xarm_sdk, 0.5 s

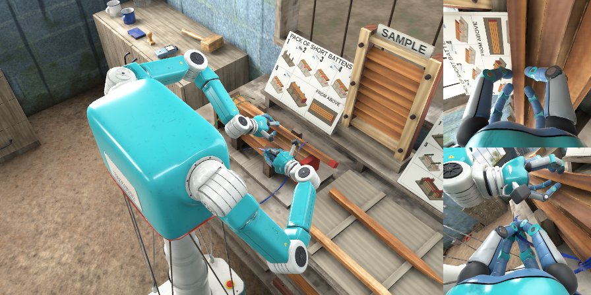R 400 -53 1017, 8 97 -24, 15 -25 -96, 0, tips 0 -4 125, 7 0 126, 0 4 127, -7 0 127. L 527 56 997, 86 0 -52, -37 -71 -60, 30, tips 0 25 121, 18 0 122, 0 -18 121, -27 0 122. Base. Camera -320 -792 2093, 40 58 -71, 79 -62 -6
right.set_servo_cartesian([399.9, -53.3, 1017.5, -103.9, -9.7, -2.4])
right.set_gripper_position(0)
right.move_thumb(0.0, -3.9, 125.1)
right.move_index(7.3, 0.0, 125.6)
right.move_middle(0.0, 4.1, 126.9)
right.move_ring(-6.8, 0.0, 126.6)
left.set_servo_cartesian([526.7, 56.3, 996.9, -130.5, -37.4, -62.8])
left.set_gripper_position(200)
left.move_thumb(0.0, 25.4, 121.3)
left.move_index(18.1, 0.0, 121.9)
left.move_middle(0.0, -17.8, 121.4)
left.move_ring(-27.3, 0.0, 122.3)
base.move(0.0, 0.0, 0.0)

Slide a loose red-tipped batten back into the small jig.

right.set_servo_cartesian([400.0, -53.3, 1017.3, -103.8, -9.7, -2.4])
right.move_thumb(0.0, 14.7, 113.6)
right.move_index(-18.5, 0.0, 107.2)
right.move_middle(0.0, -23.7, 110.5)
right.move_ring(19.8, 0.0, 108.5)
left.set_servo_cartesian([503.6, 70.7, 1010.3, -141.4, -31.9, -56.6])
left.set_gripper_position(246)
left.move_thumb(0.0, 25.0, 122.3)
left.move_index(25.8, 0.0, 123.0)
left.move_middle(0.0, -25.1, 122.2)
left.move_ring(-26.7, 0.0, 123.2)
